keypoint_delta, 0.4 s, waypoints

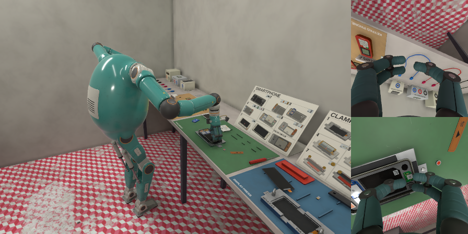R 217 603 988, 6 98 -19, 18 -20 -96, 11, tips 0 -16 130, 12 14 131, -12 11 130. L -305 510 1838, 34 92 17, -68 12 73, 14, tips 0 16 129, 12 -15 131, -12 -15 131. Base. Camera 626, -1 42 91, 100 2 0

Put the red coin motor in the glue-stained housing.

R500491500499502504501500496t500499499i500501499m500505500 L500500500503500497497501503t500500500i500501500m500501500 B500500500
